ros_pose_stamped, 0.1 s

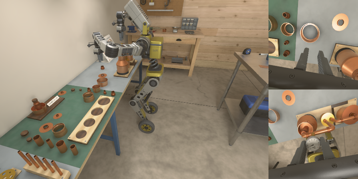R 285 4 373, 0 0 -100, -4 -100 0, 35. L 398 281 249, 0 0 -100, -7 -100 0, 25. Base. Camera -195 1324 720, 22 -79 -57, -97 -25 -2
right_pose: {position: {x: 0.2853, y: 0.0037, z: 0.3733}, orientation: {x: -1.000, y: 0.019, z: -0.002, w: 0.001}}
right_gripper: {position: 0.0355}
left_pose: {position: {x: 0.3976, y: 0.2812, z: 0.2489}, orientation: {x: -0.999, y: 0.035, z: -0.001, w: 0.001}}
left_gripper: {position: 0.0249}
base: {forward: 0.0000, left: 0.0000, turn_left: 0.000}

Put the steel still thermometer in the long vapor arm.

right_pose: {position: {x: 0.2853, y: 0.0037, z: 0.3673}, orientation: {x: -1.000, y: 0.019, z: -0.001, w: 0.001}}
right_gripper: {position: 0.0201}
left_pose: {position: {x: 0.3977, y: 0.2811, z: 0.2489}, orientation: {x: -0.999, y: 0.035, z: -0.001, w: 0.001}}
